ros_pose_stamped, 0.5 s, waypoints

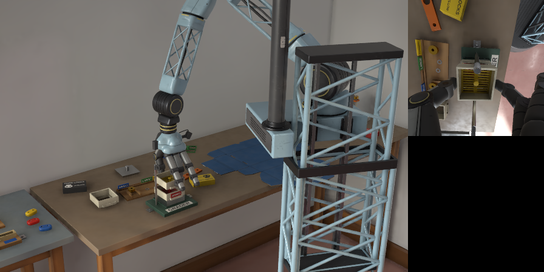R 252 492 115, 0 1 -100, -91 -42 0, 75, tips 0 -50 175, 30 125 157, 0 48 178, -30 122 159. Base. Camera -1707 788 1078, 90 -20 -38, -21 -98 0
pose: {position: {x: 0.2525, y: 0.4924, z: 0.1146}, orientation: {x: -0.844, y: 0.537, z: 0.002, w: 0.003}}
gripper: {position: 0.0745}
thumb: {thumb_x: 0.0000, thumb_y: -0.0500, thumb_z: 0.1749}
index: {index_x: 0.0303, index_y: 0.1248, index_z: 0.1569}
middle: {middle_x: 0.0000, middle_y: 0.0478, middle_z: 0.1783}
ring: {ring_x: -0.0303, ring_y: 0.1224, ring_z: 0.1591}
base: {forward: 0.0000, left: 0.0000, turn_left: 0.000}

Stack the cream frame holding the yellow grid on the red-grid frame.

pose: {position: {x: 0.2535, y: 0.4941, z: 0.0968}, orientation: {x: -0.846, y: 0.533, z: 0.007, w: -0.008}}
gripper: {position: 0.0605}
thumb: {thumb_x: 0.0000, thumb_y: -0.0391, thumb_z: 0.1738}
index: {index_x: 0.0303, index_y: 0.1253, index_z: 0.1564}
middle: {middle_x: 0.0000, middle_y: 0.0321, middle_z: 0.1763}
ring: {ring_x: -0.0303, ring_y: 0.1241, ring_z: 0.1576}
base: {forward: 0.0001, left: 0.0000, turn_left: -0.001}
